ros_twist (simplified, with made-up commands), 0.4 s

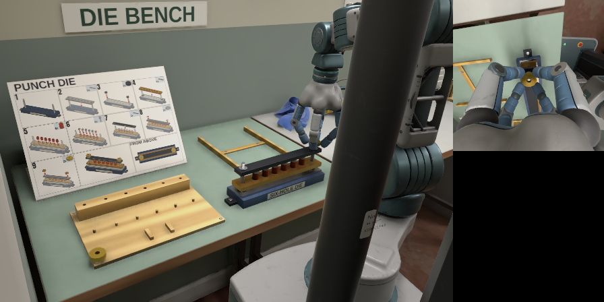R 429 -173 111, 1 0 -100, -73 68 -1, 28, tips 0 -23 157, 24 0 157, 0 24 157, -23 0 157. Base. Camera -296 411 514, 81 -37 -44, -40 -92 4

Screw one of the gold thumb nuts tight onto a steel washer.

twist: {linear: {x: 0.000, y: 0.000, z: 0.000}, angular: {x: 0.00, y: 0.00, z: -1.31}}
gripper: {position: 0.011}
thumb: {thumb_x: 0.000, thumb_y: 0.012, thumb_z: -0.006}
index: {index_x: -0.018, index_y: 0.000, index_z: -0.008}
middle: {middle_x: 0.000, middle_y: -0.020, middle_z: -0.008}
ring: {ring_x: 0.018, ring_y: 0.000, ring_z: -0.009}
cmd_vel: {linear: {x: 0.000, y: 0.000}, angular: {z: 0.000}}
